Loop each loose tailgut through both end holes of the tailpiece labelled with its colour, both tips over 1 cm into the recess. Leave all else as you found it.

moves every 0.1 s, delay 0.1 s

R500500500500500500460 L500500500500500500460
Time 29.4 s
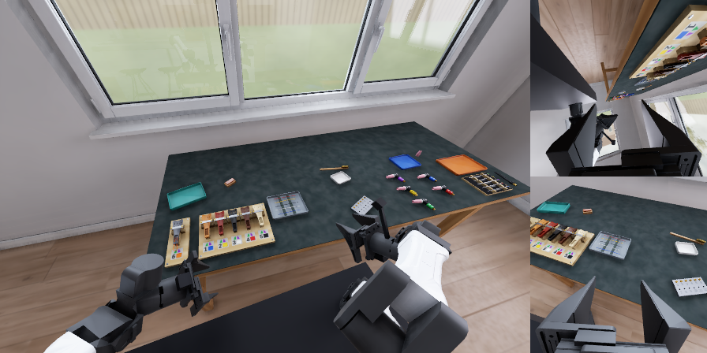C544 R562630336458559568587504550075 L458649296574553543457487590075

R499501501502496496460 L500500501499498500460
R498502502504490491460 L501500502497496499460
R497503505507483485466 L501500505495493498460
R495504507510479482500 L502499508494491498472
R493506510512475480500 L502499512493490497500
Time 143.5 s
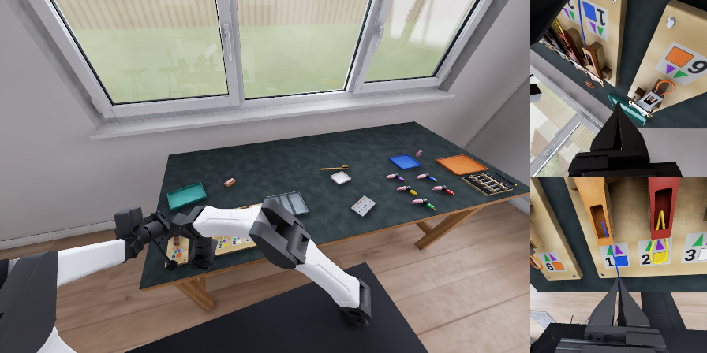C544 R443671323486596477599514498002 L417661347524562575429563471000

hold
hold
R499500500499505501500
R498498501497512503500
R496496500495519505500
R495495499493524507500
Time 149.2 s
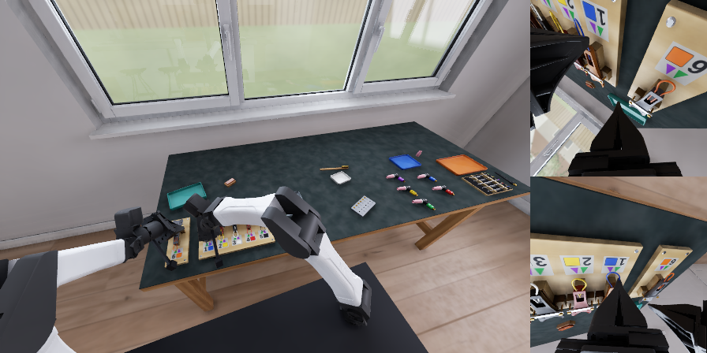C544 R440668338460588526412471462000 L417661347524562575429563471000

R505501515
R504500517
R503500520506503498500
R503500520
hold
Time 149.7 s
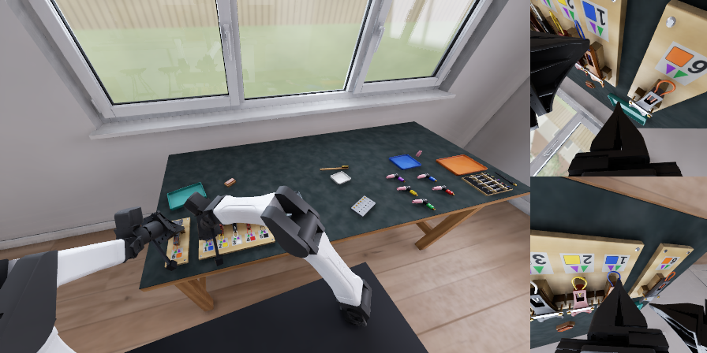C544 R440668339460588525412471462000 L417661347524562575429563471000

hold
R503499515510504500500
R502498514514505502500
R502499514516506503500
R503499514516506503500
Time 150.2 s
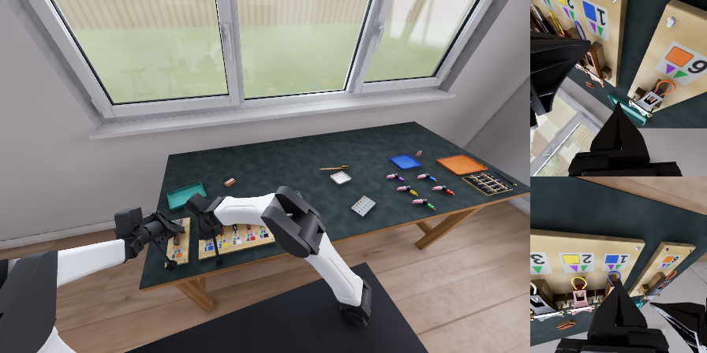C544 R440668340458586529412471462000 L417661347524562575429563471000

hold
hold
hold
hold
hold
R497496512500500497500
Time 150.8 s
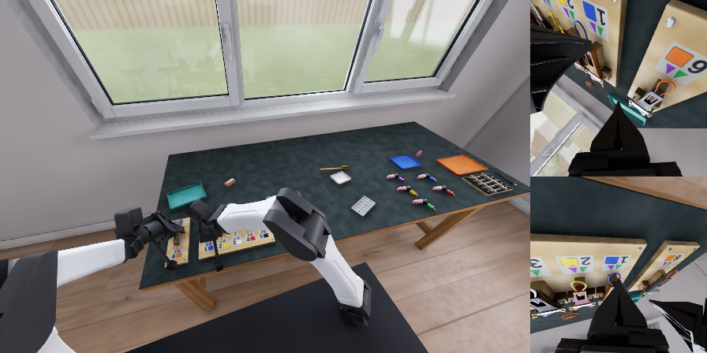C544 R440669340456582537413471461000 L417661347524562575429563471000

R493495510494498495512
R492496506494498496500
R494497504498499499500
R499498501500500500500
R500498495500499500500
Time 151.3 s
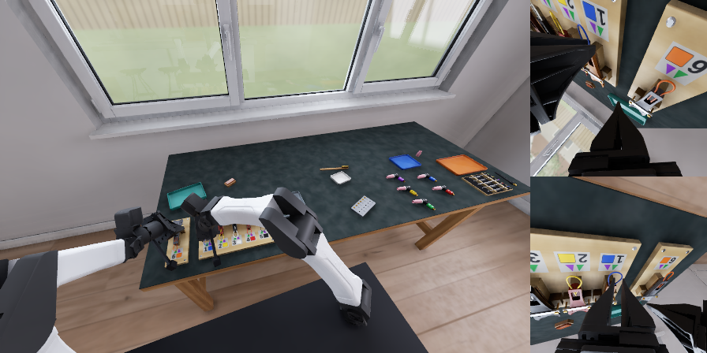C544 R438668339460588526412472461012 L417661347524562575429563471000

R500498491
R500498491
R498500492500500500500
R499502496
hold
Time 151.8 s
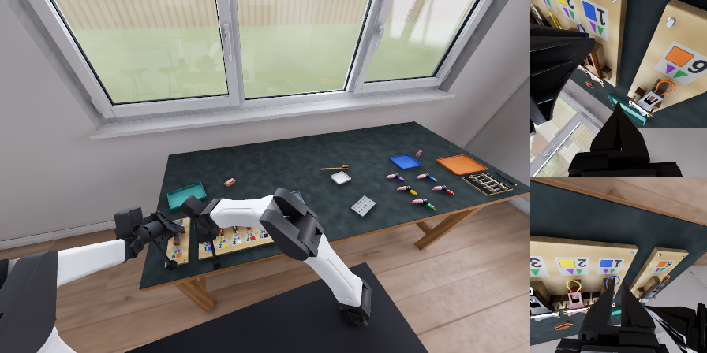C544 R438668335460588526413472460012 L417661347524562575429563471000

R499500500500501500500
hold
hold
hold
R500500500500500500497
hold
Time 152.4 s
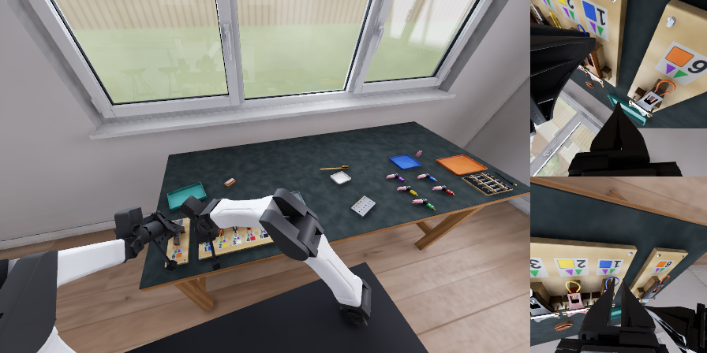C544 R438668335460588526412472461012 L417661347524562575429563471000

R500500500500500500497
hold
R499500501
R506501505501501500500
R512502510501501499500
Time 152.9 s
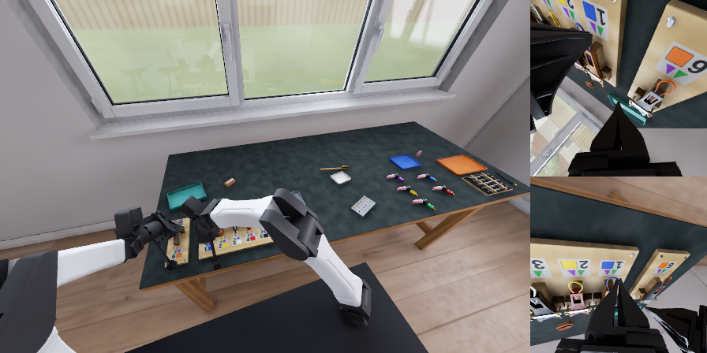C544 R439668335461588526412473461002 L417661347524562575429563471000

R511502514502501499500
R507501519504502499500
R503500522505502499500
R503501523506502499500
R503501524507503498500
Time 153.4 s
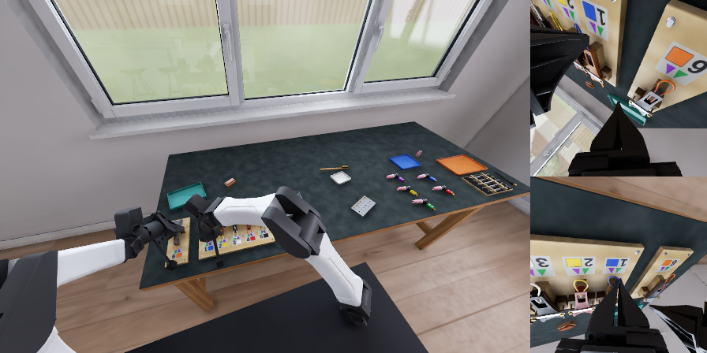C544 R441668338460588526412471462002 L417661347524562575429563471000

R503500523
R504500522508503498500
hold
hold
R496498515508502500500 L498493497
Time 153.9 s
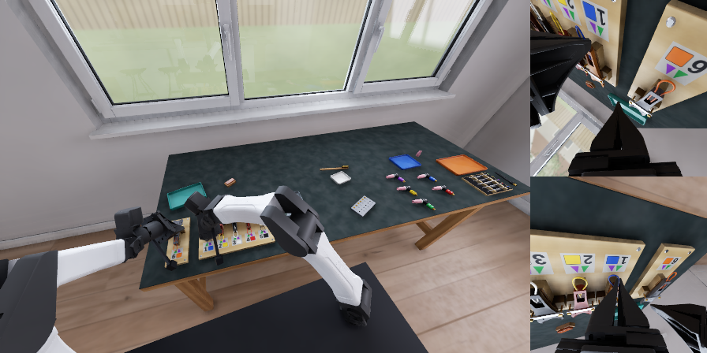C544 R440669340460588525412471462002 L417661347524562575429563471000

R489495509507502502510 L496486495
R490495507506501502500 L495481494
R495497506505501501500 L495481494500500500540
R499498501503501500500 L495481493499500500540
R503496496501500499500 L494481493499501500540
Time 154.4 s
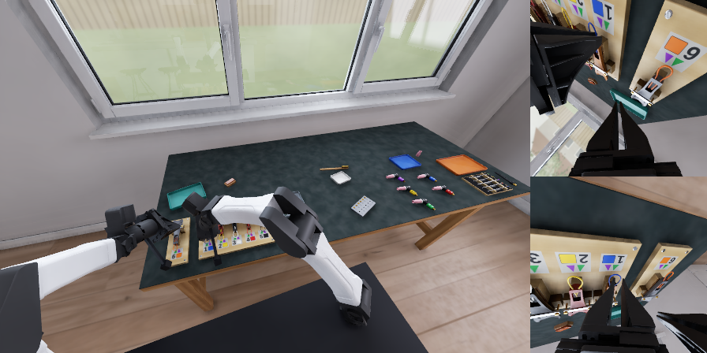C544 R439668338459588525413471461012 L415655345524562575429563471016

R510480500499502499500 L494480493500501500540
R518462504498503499540 L495480493500500500531
R526451508496504499540 L495481493500500500500
R533450512494505499540 L495481493
R534453514493506499530 L495481493
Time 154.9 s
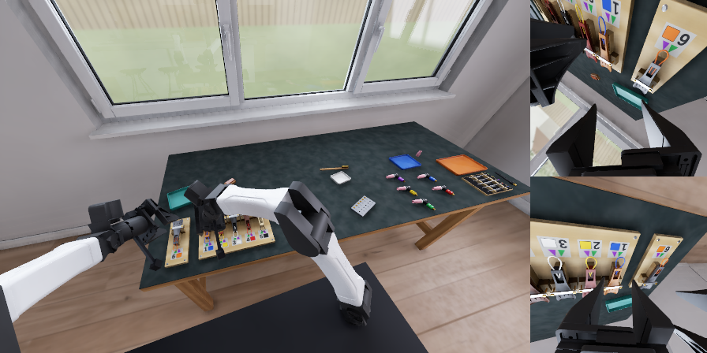C544 R446654339462589523411471465057 L412646342524562574428563470075

R532457514493506499500 L495480494
R526464513493505499500 L495481494
R518473509494504499500 L496482494
R510483505496503499500 L497488495
L499494498
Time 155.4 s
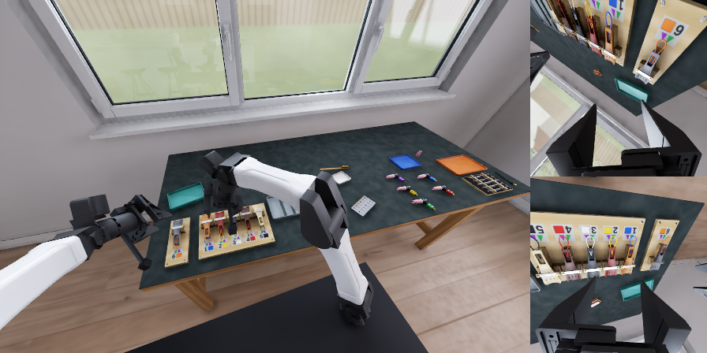C544 R458638345465592517408469476075 L410637339524562574428563471075

hold
R500500500
hold
hold
hold
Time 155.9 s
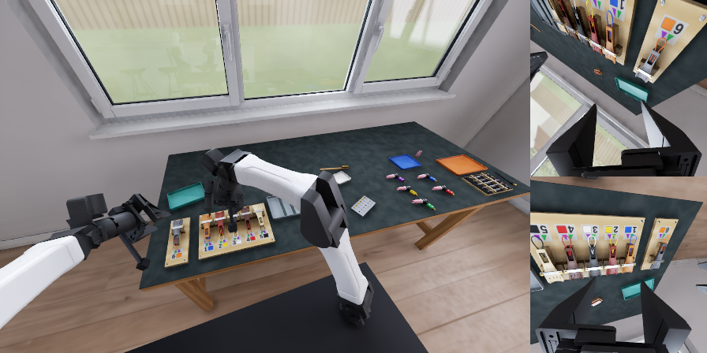C544 R459637345465592517408469477075 L409637339524562574428563470075

hold
hold
hold
hold
hold
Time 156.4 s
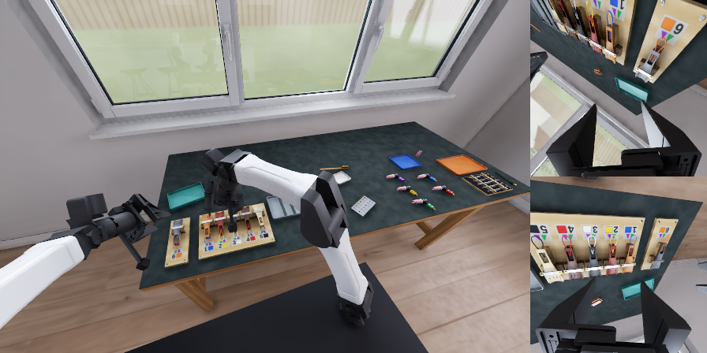C544 R459637345465592517408469477075 L409637339524562574428563470075

done
